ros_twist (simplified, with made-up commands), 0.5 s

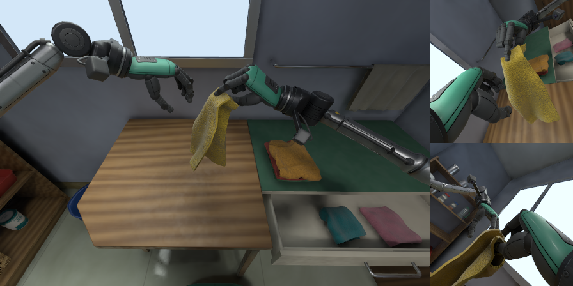R 491 -13 1166, 31 86 -41, -1 44 90, 0, tips 16 36 125, 17 51 125, 7 45 63, -10 43 56, -22 42 51. L 497 93 1140, 12 -27 -95, -46 84 -30, 39, tips 15 -21 125, 21 -75 125, 4 -76 125, -13 -73 121, -28 -75 109. Base. Head 0 41. Camera 109 0 1376, 71 0 -70, 0 -100 0

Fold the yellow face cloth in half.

right_twist: {linear: {x: -0.027, y: 0.063, z: -0.016}, angular: {x: -0.50, y: -0.01, z: -0.01}}
right_gripper: {position: 0.000}
right_thumb: {thumb_x: 0.000, thumb_y: 0.000, thumb_z: 0.000}
right_index: {index_x: 0.000, index_y: 0.000, index_z: 0.000}
right_middle: {middle_x: 0.000, middle_y: 0.000, middle_z: 0.000}
right_ring: {ring_x: 0.000, ring_y: 0.000, ring_z: 0.000}
right_little: {little_x: 0.000, little_y: 0.000, little_z: 0.000}
left_twist: {linear: {x: -0.014, y: 0.136, z: 0.001}, angular: {x: -0.01, y: 0.08, z: 0.04}}
left_gripper: {position: 0.046}
left_thumb: {thumb_x: 0.000, thumb_y: 0.009, thumb_z: 0.000}
left_index: {index_x: 0.000, index_y: -0.004, index_z: 0.000}
left_middle: {middle_x: -0.001, middle_y: -0.002, middle_z: 0.000}
left_ring: {ring_x: 0.000, ring_y: -0.007, ring_z: 0.000}
left_little: {little_x: 0.000, little_y: -0.007, little_z: 0.000}
cmd_vel: {linear: {x: 0.000, y: 0.000}, angular: {z: 0.000}}
head: {pan: 0.00, tilt: 0.00}
